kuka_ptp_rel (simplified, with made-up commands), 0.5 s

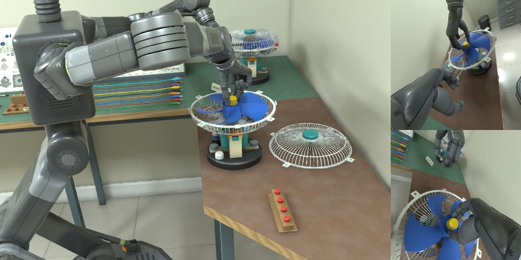R joints 122 48 -124 114 -91 38 -155, 464 -142 199, 0 0 -100, 74 67 0, 33, tips 15 23 124, 24 70 125, 7 71 125, -10 41 66, -22 39 60. L joints 75 38 -57 97 88 -77 -14, 490 94 228, 0 0 -100, -37 93 0, 37, tips 15 -21 124, 24 -72 125, 6 -73 125, -10 -40 66, -21 -39 60. Torso joints 315. Camera 110 -1194 688, 19 86 -47, 96 -26 -7

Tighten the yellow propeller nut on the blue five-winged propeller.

R: PTP_REL {A1 0.03, A2 0.00, A3 -0.01, A4 0.24, A5 -0.28, A6 0.01, A7 0.38}
R: GRIP(8.5)
R: SET_thumb({thumb_x 0.9, thumb_y 8.4, thumb_z -1.6})
R: SET_index({index_x 0.0, index_y -5.9, index_z 0.1})
R: SET_middle({middle_x -1.0, middle_y -5.9, middle_z -0.6})
R: SET_little({little_x -0.2, little_y 0.0, little_z -1.0})
